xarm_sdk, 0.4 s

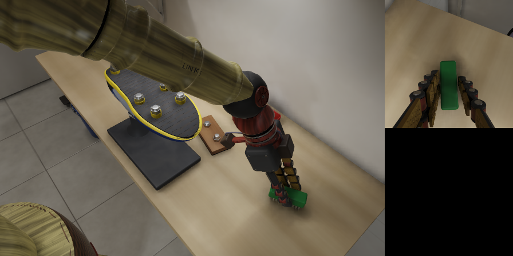R 617 -250 42, 25 -41 -88, -85 -52 0, 32. Camera 255 -394 632, 39 54 -75, 81 -59 -1
arm.set_servo_cartesian([617.2, -250.0, 42.0, 179.9, -28.3, -58.6])
arm.set_gripper_position(207)

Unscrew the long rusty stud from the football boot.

arm.set_gripper_position(289)
